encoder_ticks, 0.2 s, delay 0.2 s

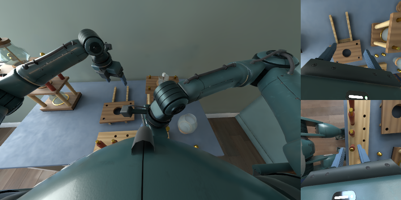R joints 87 25 -93 136 82 -69 10, 240 14 166, -6 34 -94, 98 19 0, 40. L joints 76 38 -68 101 72 -93 38, 515 147 203, 24 -9 -97, -34 -94 0, 84. Torso joints 329. Base. Head -3 50. Camera 106 -4 532, 64 -3 -77, -5 -100 0
3043,2337,990,3591,2980,1263,2161,40,2909,2483,1280,3197,2865,987,2478,84,329,0,0,2048,2015,2617

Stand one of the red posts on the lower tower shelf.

3021,2338,966,3583,2947,1273,2149,40,2909,2482,1280,3196,2865,987,2477,84,329,0,0,2048,2015,2617
